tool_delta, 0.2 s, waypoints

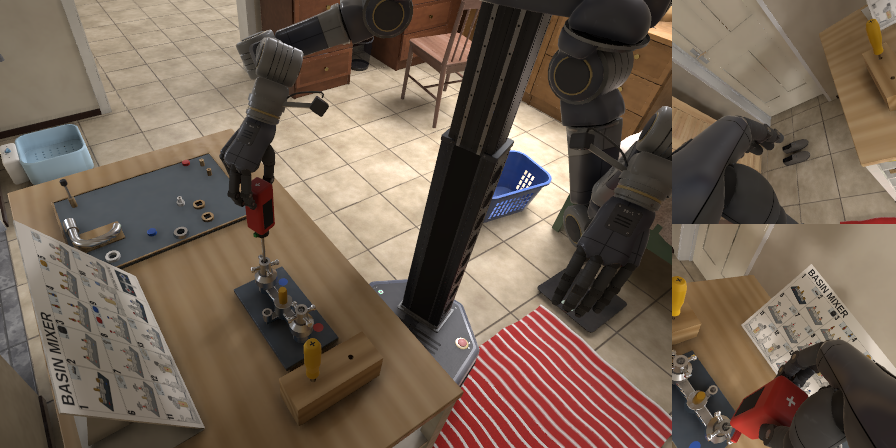R -125 547 639, 2 100 0, -53 1 -85, 35, tips 18 20 124, 25 71 125, 6 70 125, -10 43 56, -22 42 51. L 392 527 442, 0 100 0, 62 0 78, 96, tips 15 12 123, 21 -106 124, 4 -106 125, -13 -107 122, -28 -104 102. Base. Camera 1693, 3 70 72, 100 -4 0

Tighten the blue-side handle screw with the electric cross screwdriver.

R500500500500500495485t501542484i497478493m499481492r500499500l501500500 L500500500 B500500500
